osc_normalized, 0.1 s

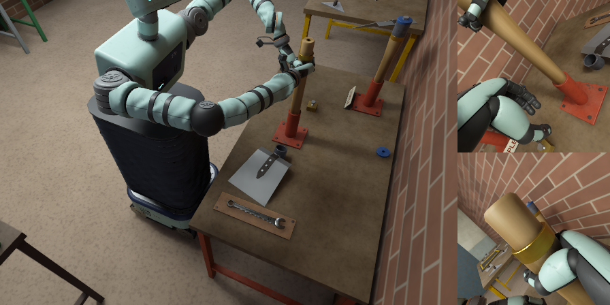R 541 238 1026, -43 90 -9, 90 42 -8, 0, tips 11 33 100, 19 49 101, 5 39 100. L 482 305 891, 5 -2 -100, -91 40 -6, 26, tips 13 -20 104, 18 -59 105, 4 -59 105. Base. Camera 720 -701 1657, -29 55 -78, 90 43 -3

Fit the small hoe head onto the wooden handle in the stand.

[0.002, 0.000, -0.054, 0.000, 0.000, 0.000, 1.00, 0.000, 0.000, 0.000, 0.000, 0.000, 0.000, 0.000, 0.000, 0.000, 0.000, 0.000, 0.000, 0.000, 0.000, 0.000, 0.34, 0.000, 0.000, 0.000, 0.000, 0.000, 0.000, 0.000, 0.000, 0.000, 0.000, 0.000, 0.000]
